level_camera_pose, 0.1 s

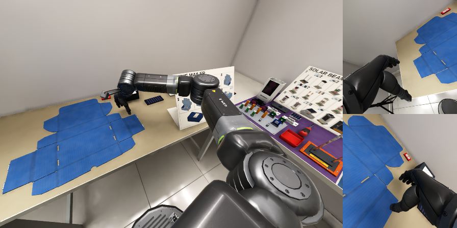R -235 443 481, 6 100 -3, -74 7 67, 80, tips 15 -1 124, 21 94 125, 4 94 125, -13 94 122, -27 92 108. L -549 287 58, 0 100 0, 63 0 -77, 96, tips 15 12 123, 21 -106 124, 4 -106 125, -13 -107 122, -28 -104 102. Base. Head -40 39. Camera 1316, 5 70 72, 100 -7 0
R441611370506600497426507567080t500500500i500500500m500500500r500500500l500500500 L363572265500600500563500423096t500500500i500500500m500500500r500500500l500500500 B500500500 E500500

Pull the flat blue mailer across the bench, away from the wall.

R444612370509599491431512571080l499504498
